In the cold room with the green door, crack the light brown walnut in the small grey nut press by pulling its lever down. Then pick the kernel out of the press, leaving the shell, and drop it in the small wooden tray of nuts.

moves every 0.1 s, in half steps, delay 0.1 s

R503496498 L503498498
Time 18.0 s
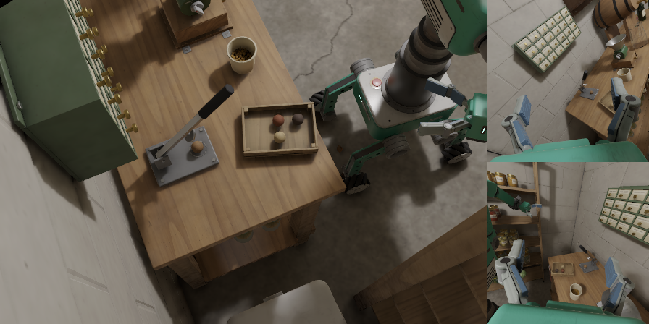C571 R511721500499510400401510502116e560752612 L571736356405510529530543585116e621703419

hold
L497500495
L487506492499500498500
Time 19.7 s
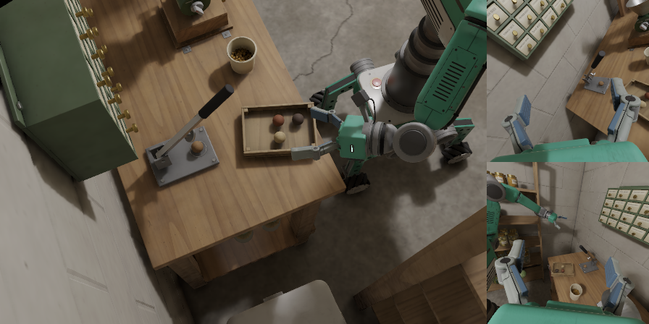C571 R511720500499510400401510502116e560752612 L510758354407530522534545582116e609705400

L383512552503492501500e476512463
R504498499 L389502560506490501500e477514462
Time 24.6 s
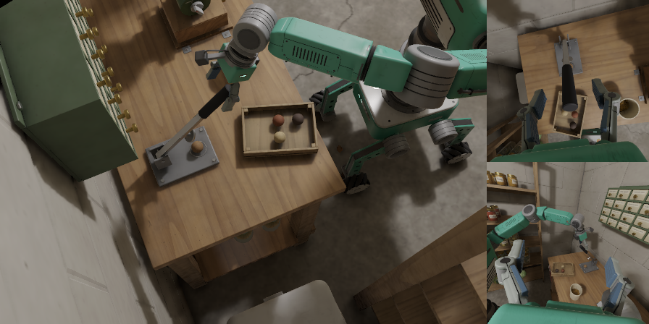C571 R511721500499510400401510502116e560752612 L473787389459590483461500592076e576740370

L503518498499502503460
L503504498499500503473
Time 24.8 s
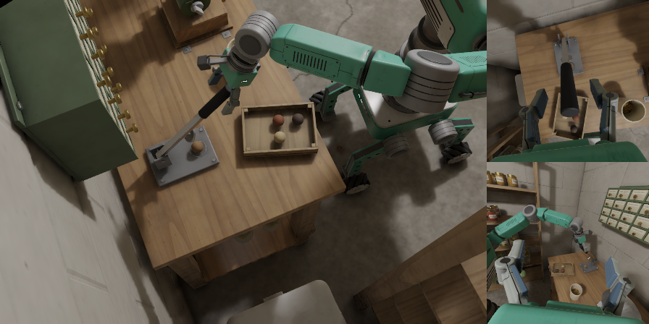C571 R511721500499510400401510502116e560752612 L473791389458589483462500592049e576740369

L504496499500500500500
L504496499500500500466
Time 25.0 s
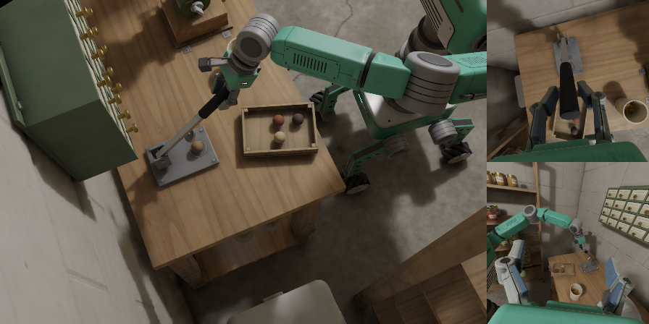C571 R511721500499510400401510502116e560752612 L473791389458589483462500592034e577740369

hold
hold
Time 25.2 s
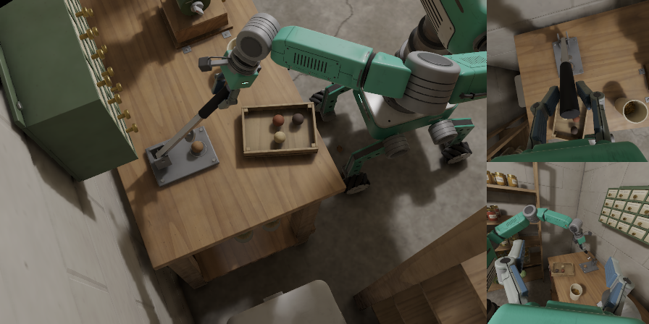C571 R511721500499510400401510502116e560752612 L473791389458589483462500592027e577740369

hold
L504500499
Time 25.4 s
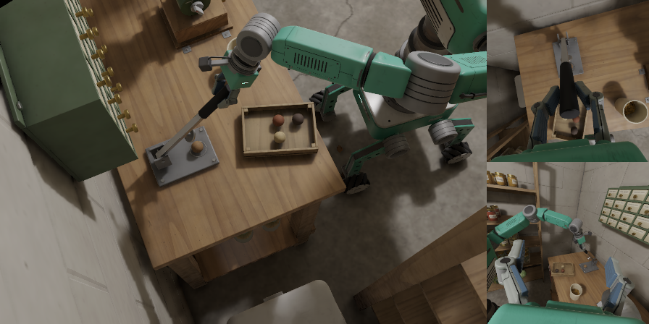C571 R511721500499510400401510502116e560752612 L473791389458589483462500592027e577740369

L518516505497500507500
L535540513494500513500
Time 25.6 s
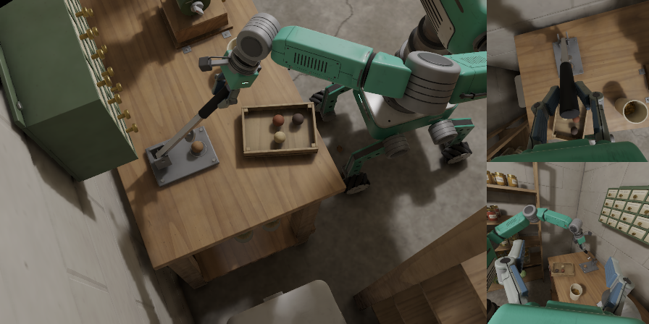C571 R511721500499510400401510502116e560752612 L474792389456588482462500592027e578739368

L551568519492500517500e527484475
L558586522492500520500e522486486
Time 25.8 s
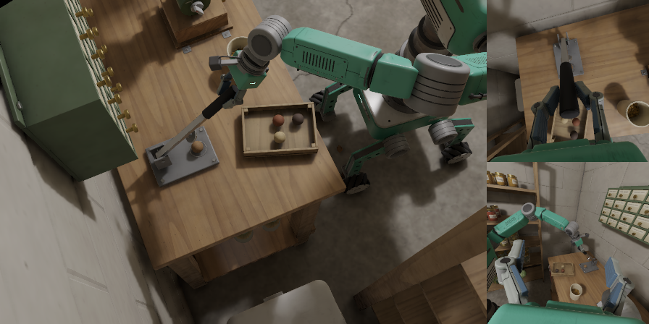C571 R512720500499510400401510502116e560752612 L479798391449583479461500592027e581736365

L555600521490500521500e510488501
L550608517490500521500e493500514
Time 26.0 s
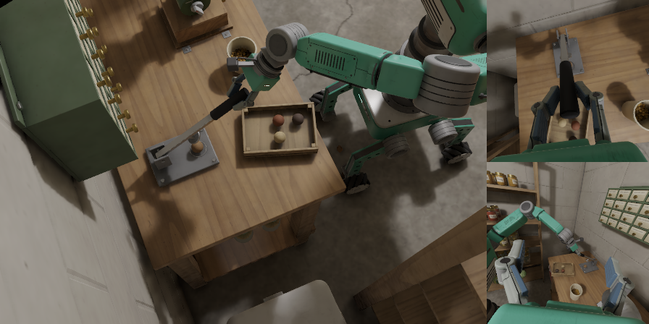C571 R512721500499510400401510502116e560752612 L484807393441577476461499592027e584734365

L541614514490500521500e475518517
L533618509489502519500e458542513
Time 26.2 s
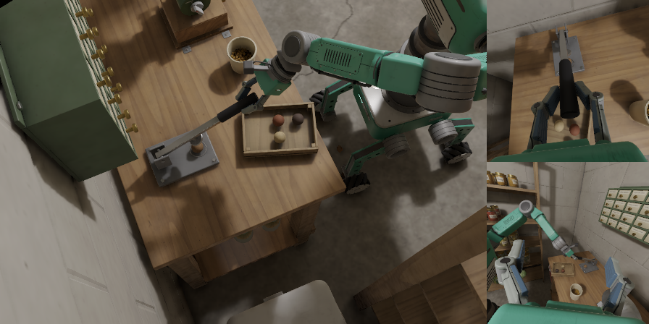C571 R512720500499510400401510502116e560752612 L488817395433569473461499592027e582735366

L522612507491502518500
L514604503492502517500
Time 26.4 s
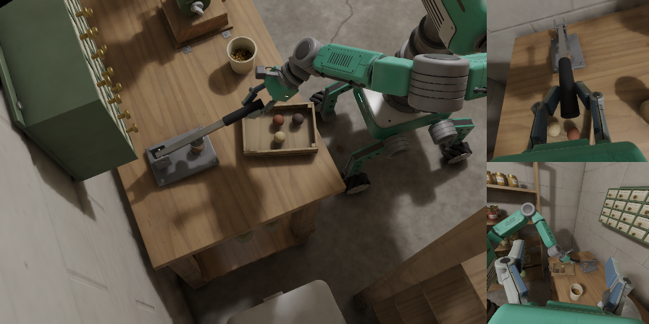C571 R512720500499510400401510502116e560752612 L491828396427562470462499592027e577740367

L507584500493500512500
L503566498497500507500
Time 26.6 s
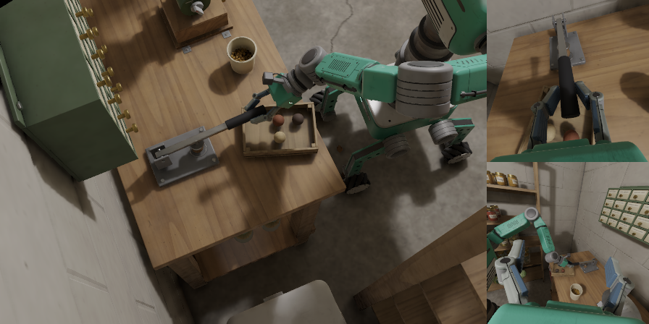C571 R512721500499510400401510502116e560752612 L491836396423556468462499592027e573747367

L502540499
L502520499
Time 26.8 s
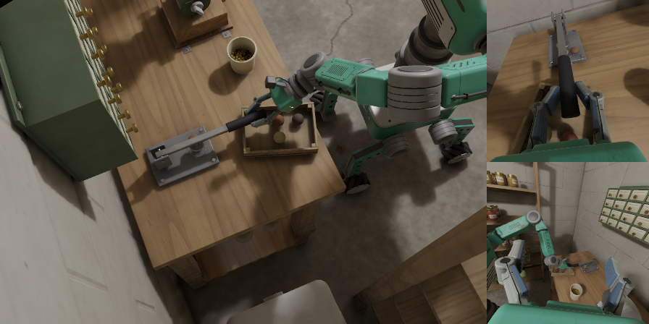C571 R511721500499510400401510502116e560752612 L491839396422554468462499592027e571750367

L502490499503500491500
L501462497506500484500
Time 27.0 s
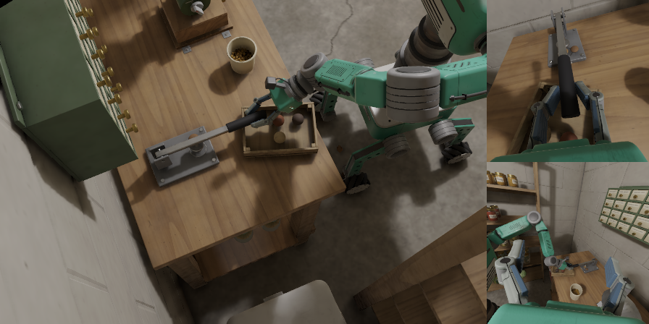C571 R511721500499510400401510502116e560752612 L491838396423556468462499592026e572748367

L497436495509500477500
L492422491509500474500
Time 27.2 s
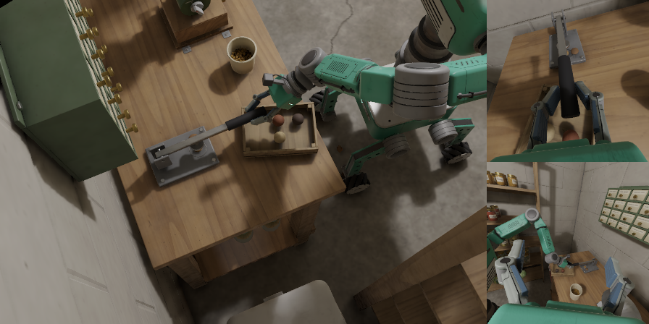C571 R511721500499510400401510502116e560752612 L491830396428562470462500592027e577741367

L483412489511500473500
L477412487512500475500
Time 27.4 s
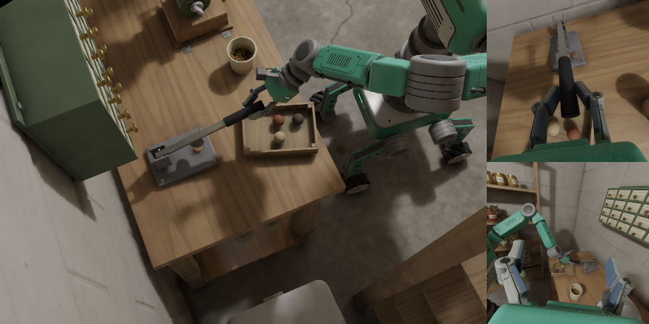C571 R511721500499510400401510502116e560752612 L489820395434570472462500592027e582735367

L467412483512500475500
L461416481512500475500
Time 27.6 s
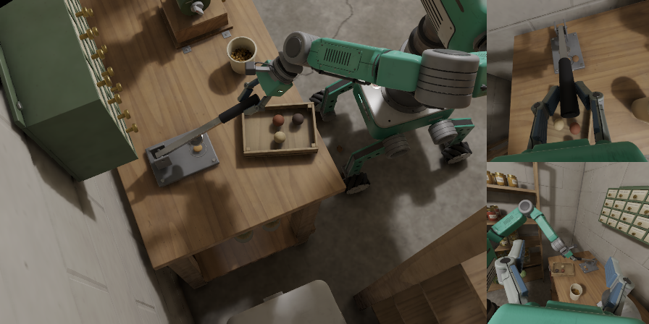C571 R511721500499510400401510502116e560752612 L485809394441577475462500592027e584733366

L457422478512500475500
L457432478512500478500
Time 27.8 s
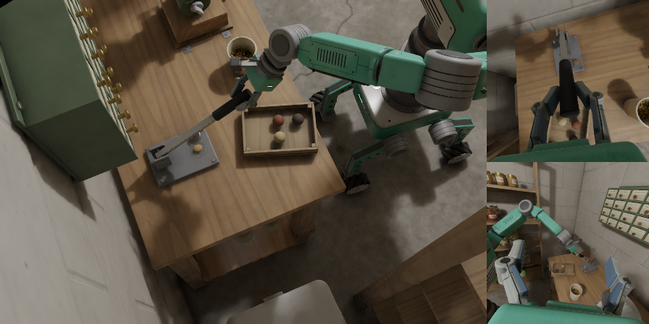C571 R511721500499510400401510502116e560752612 L481800392448583479462500593027e583734366

L462450482509500482500
L471464486507498488519
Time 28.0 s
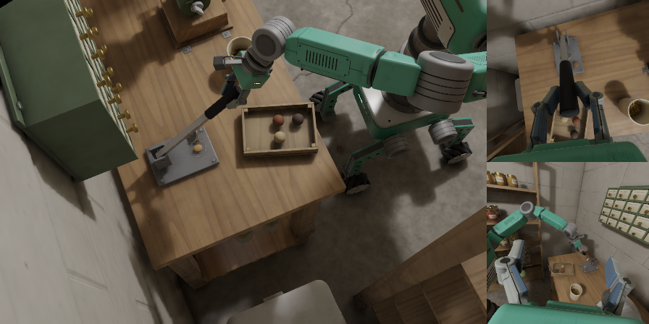C571 R511721500499510400401510502116e560752612 L476793390455587481462500593027e579737368

L484484491503498493500
L498498497
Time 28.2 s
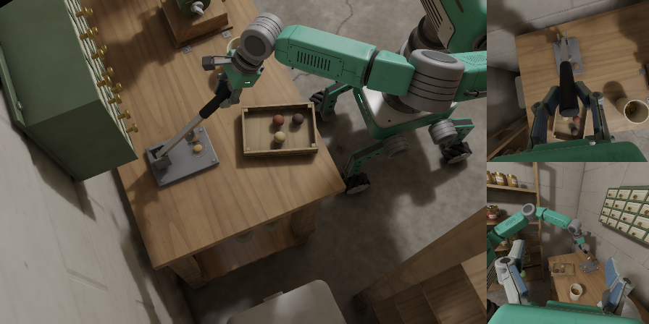C571 R511721500499510400401510502116e560752612 L474791389457589482462500592027e577739369

hold
L502500499501500502500
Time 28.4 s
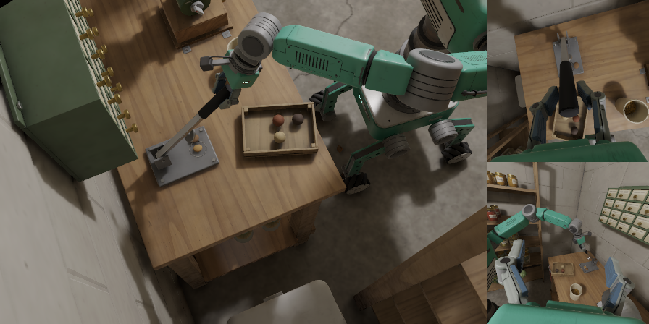C571 R511721500499510400401510502116e560752612 L474792389458589482461500592046e577739369

hold
hold
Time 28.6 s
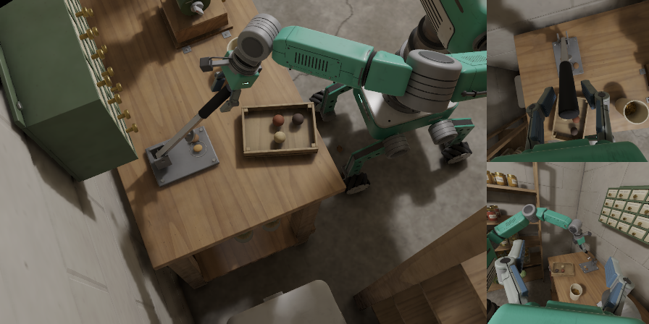C571 R511721500499510400401510502116e560752612 L474792389457589483462500592046e577739369

hold
L503496498
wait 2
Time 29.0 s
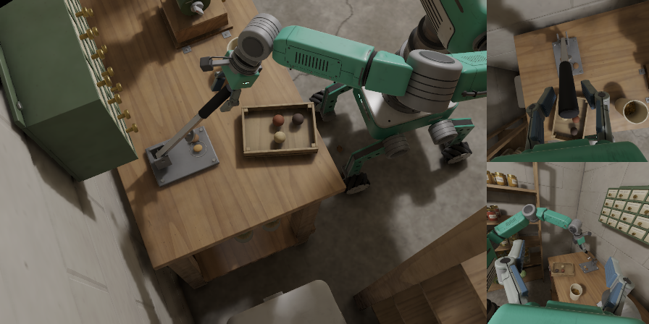C571 R511721500499510400401510502116e560752612 L474792389457589483462500592046e577739369

hold
hold
L502498499
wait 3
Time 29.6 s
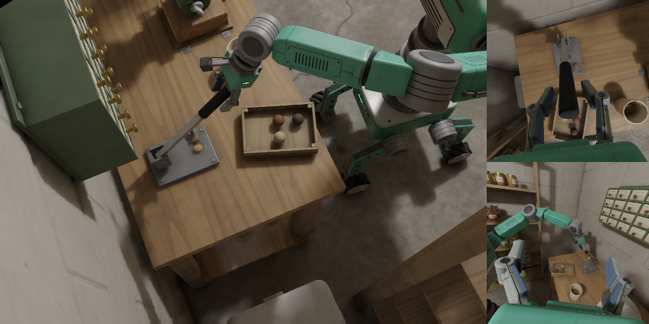C571 R511721500499510400401510502116e560752612 L473792389457589483462500592046e577739369

L521502503497502507500
L538508506493504514500
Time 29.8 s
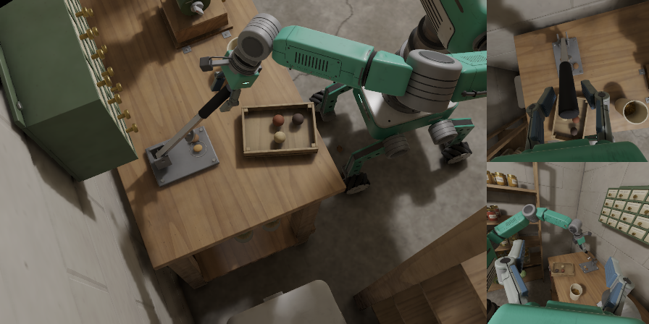C571 R511721500499510400401510502116e560752612 L475792389456588482462500593046e579738368

L546516501491510523500
L546526493491516526500
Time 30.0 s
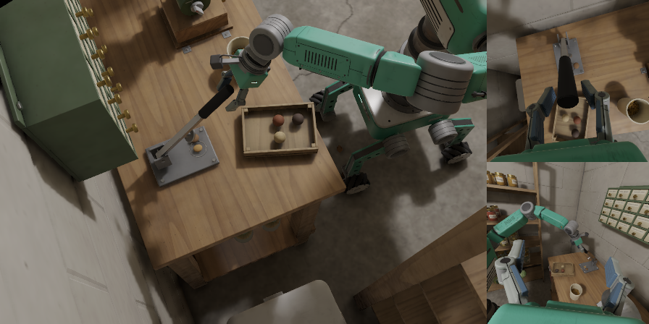C571 R511721500499510400401510502116e560752612 L479794390448583481465500594046e584734365

L538536482492522524500
L526540473494528521500
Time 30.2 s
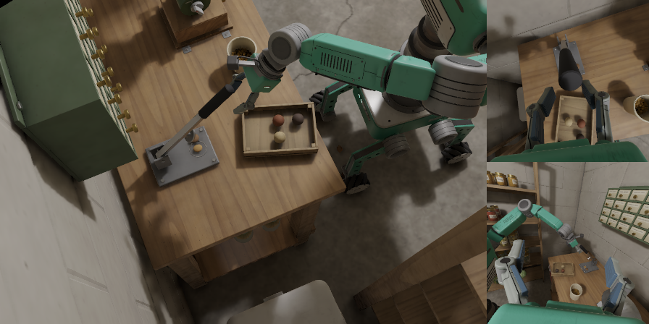C571 R511721500499510400401510502116e560752612 L483797389441578481470500596046e587732362

L515542468496530519500
L507544467498532518500
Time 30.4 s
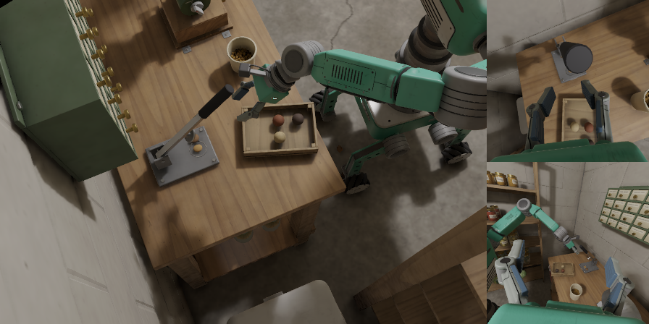C571 R511721500499510400401510502116e560752612 L485803385432572488484500599046e593733354

L501548466498534516500
L494550463500534514500
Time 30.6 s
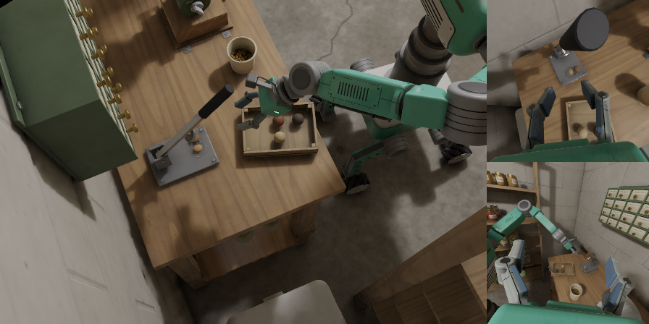C571 R511721500499510400401510502116e560752612 L485808381427568497496500600046e595738348

L488552465500534514500
L482552466502534513500
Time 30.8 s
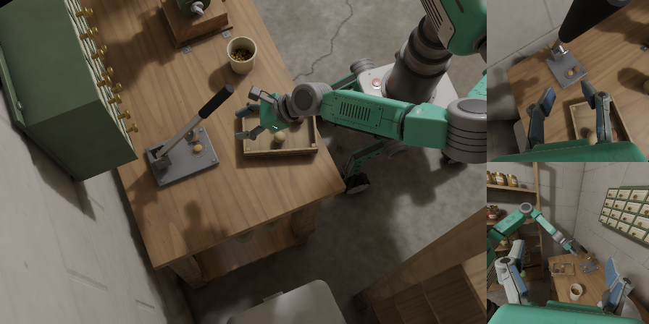C571 R511721500499510400401510502116e560752612 L484812379424565504506500600046e595741345

L476556471503534512500
L469560475503534512500
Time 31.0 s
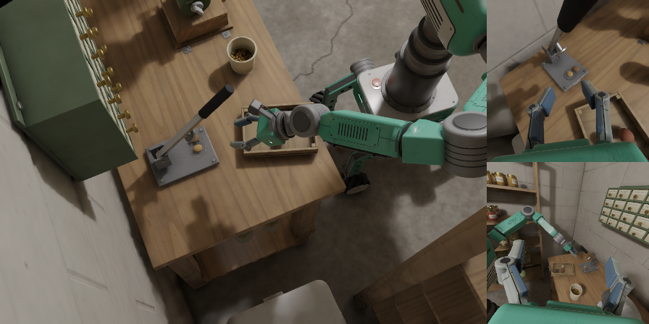C571 R511721500499510400401510502116e560752612 L480820374422560517522500598046e594749340

L459562482502536511500e423494573
L450560486503536508500
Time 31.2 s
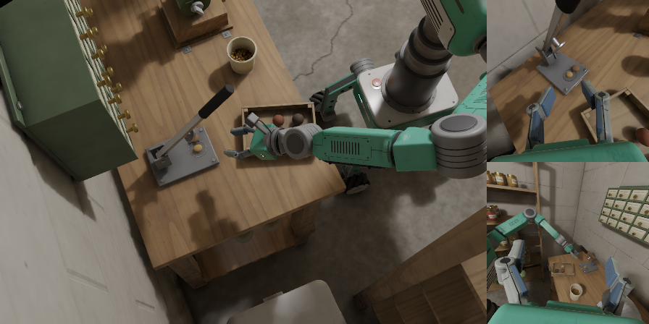C571 R511720499499510400401510502116e560753613 L476828372423557528534500594046e587749346

L441556498502534506500
L437558511502530503500
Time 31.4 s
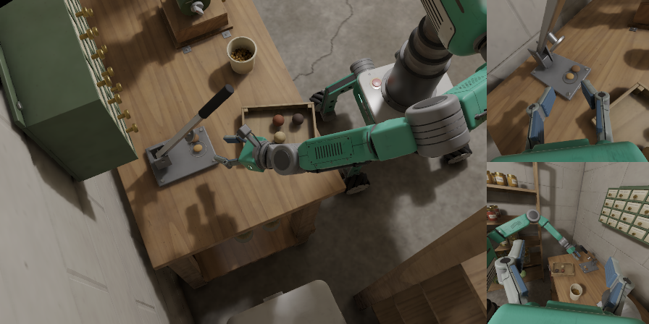C571 R511721500499510400401510502116e560752613 L469834372426556538546500589046e577753354

L442542522500522500500
L454526528499514498500
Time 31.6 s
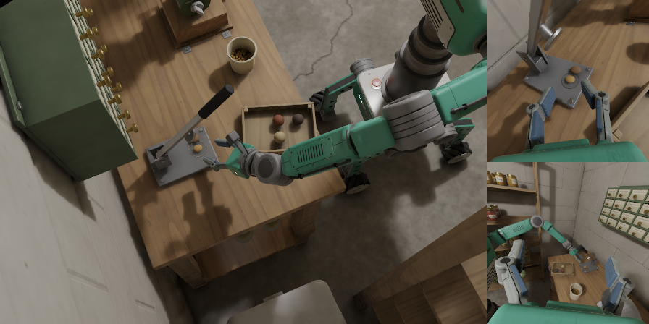C571 R511721500499510400401510502116e560752613 L462840374430556545555500584046e570761360

L474508519
hold
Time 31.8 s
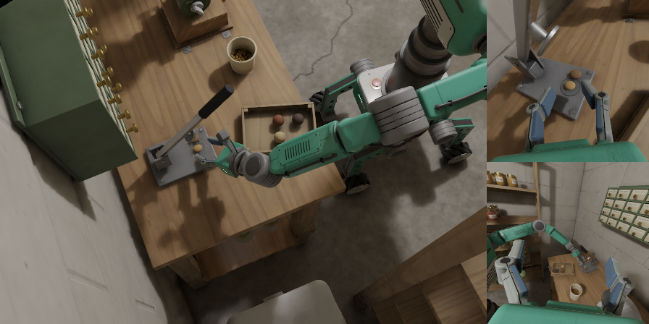C571 R511721500499510400401510502116e560752613 L459842376432556547557500582046e567765364

hold
L503496498
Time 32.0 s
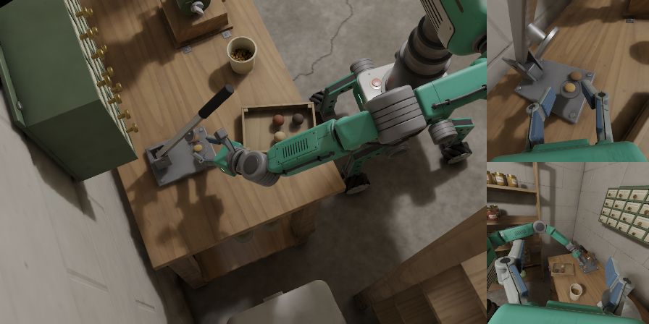C571 R511721500499510400401510502116e560752613 L459841376432556547557500582046e567764363

L500498500500500500494
L491508508
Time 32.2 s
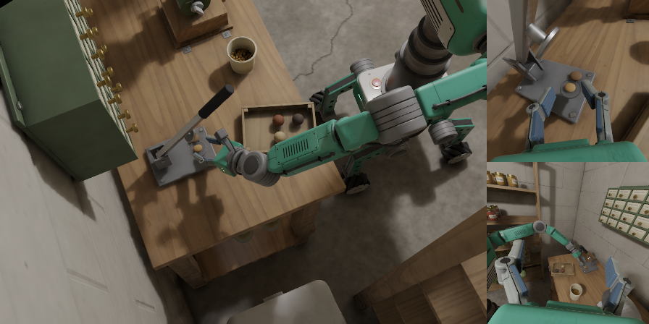C571 R511721500499510400401510502116e560752613 L459841376432556547557500582046e567765364

L483520514
L479526516
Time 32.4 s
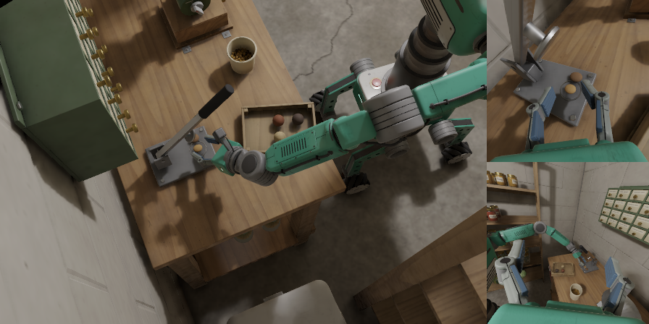C571 R511721500499510400401510502116e560752613 L457844378432556547557500582040e565768366

L482524512501500502500
L488520508
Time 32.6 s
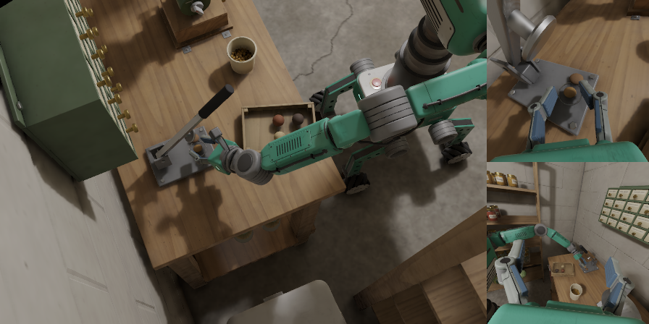C571 R511721500499510400401510502116e560752613 L454847380432556547557500582040e563772367

L495514503
L498506501
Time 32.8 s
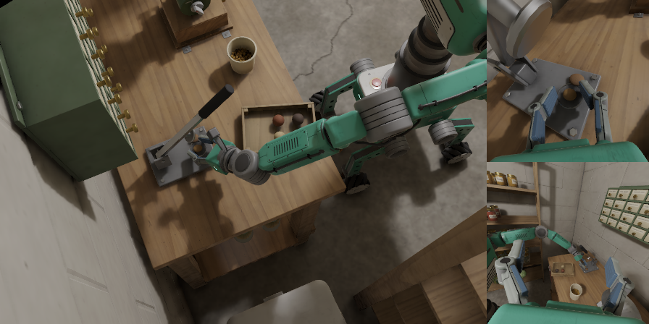C571 R511721500499510400401510502116e560752613 L453849380432556547557500582040e562774368

hold
hold
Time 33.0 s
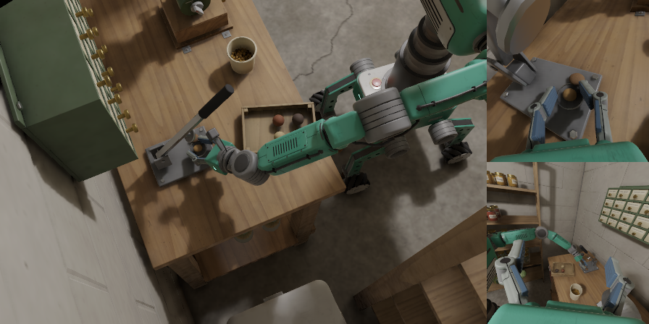C571 R511721500499510400401510502116e560752613 L453849380432556547557500582040e562775368

L504494499500500500482
hold
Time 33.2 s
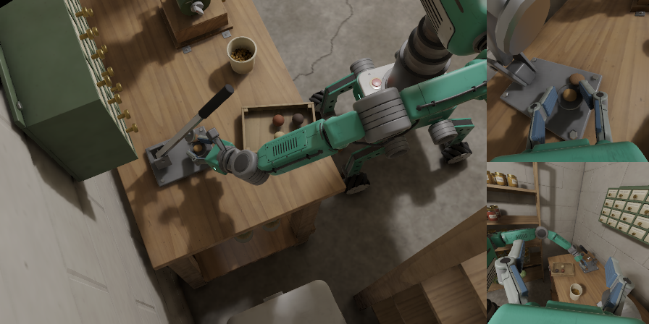C571 R511721500499510400401510502116e560752613 L453849380432556547557500582040e562775368

hold
hold
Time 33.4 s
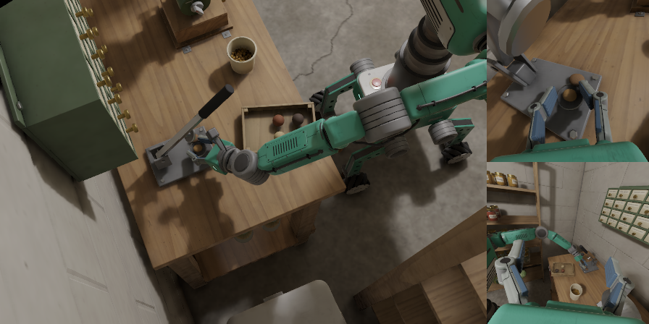C571 R511721500499510400401510502116e560752613 L453849380432556547557500582034e562775368

hold
hold
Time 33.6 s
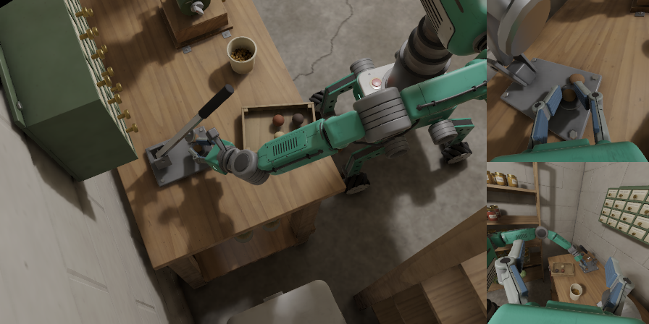C571 R511721500499510400401510502116e560752613 L453849380432556547557500582023e562775368

hold
L506488498
L511476495
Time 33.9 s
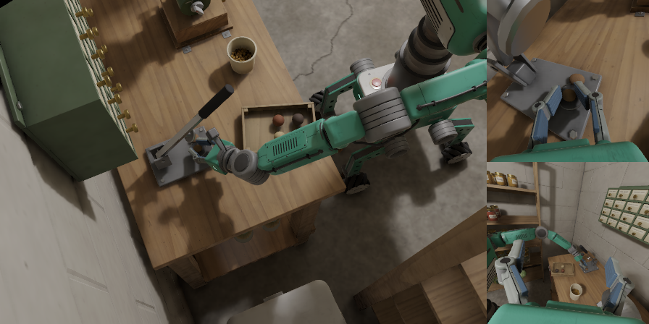C571 R511721500499510400401510502116e560752613 L453849380432556547557500582023e562774368

L517466489
L522466486
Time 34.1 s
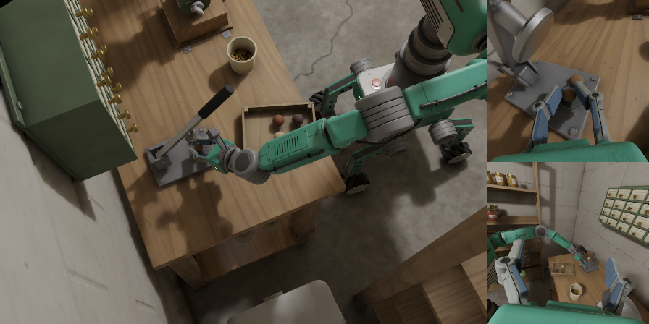C571 R511721500499510400401510502116e560752613 L454845379432556547557500582023e564771367

L523468484
L524472486
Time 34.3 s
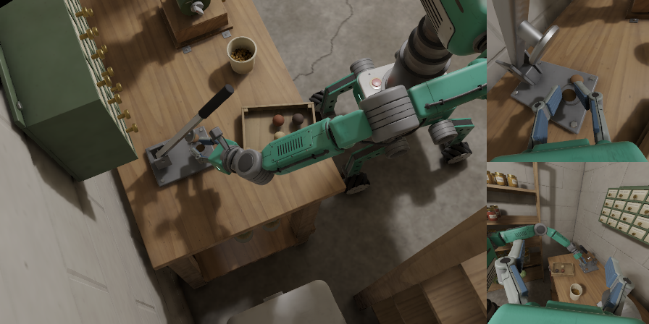C571 R511721500499510400401510502116e560752613 L457842378432556547557500582023e565767365

L518482491
hold
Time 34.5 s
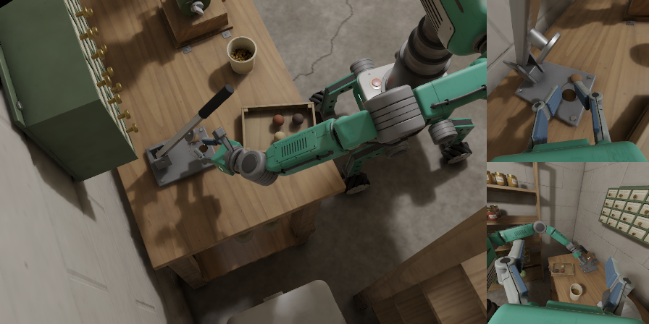C571 R511721500499510400401510502116e560752613 L458840377432556547557500582023e567764364

hold
hold
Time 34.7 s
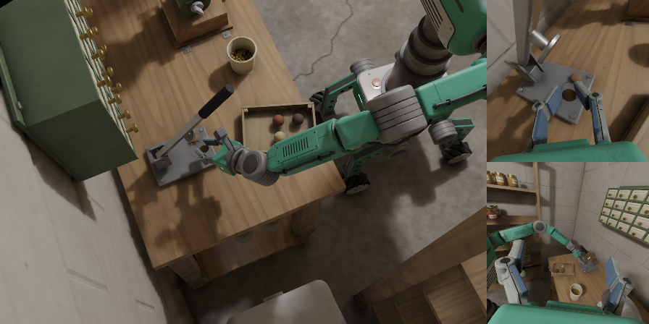C571 R511721500499510400401510502116e560752613 L459840377432556547557500582023e567764364

L529488504494496492500
L559480513489492483500
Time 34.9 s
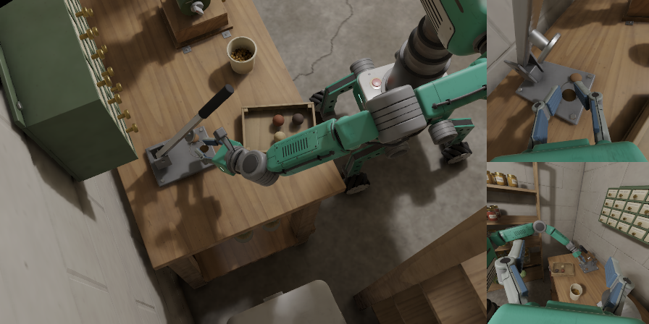C571 R511721499499510400401510502116e560752613 L460840377433558546556500583023e568761364

L582474525487484480500
L593480534487478477500
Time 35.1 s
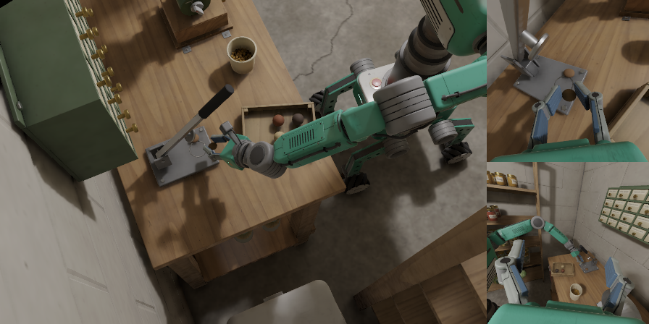C571 R511721500499510400401510502116e560752613 L468837379435565539551500586023e572750366

L592486540489474476500
L587492543491470475500
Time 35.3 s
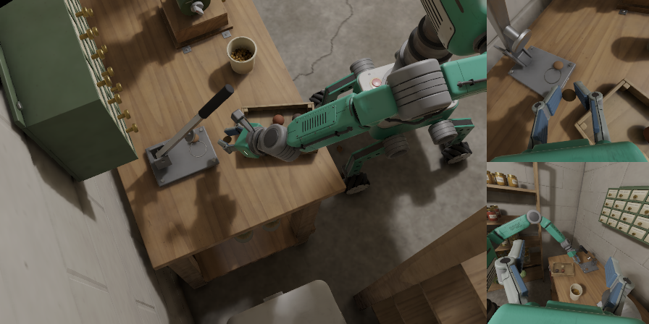C571 R511721500499510400401510502116e560752613 L478836384437572530543500590023e576740370

L580502545492468477500
L573514540493468478500
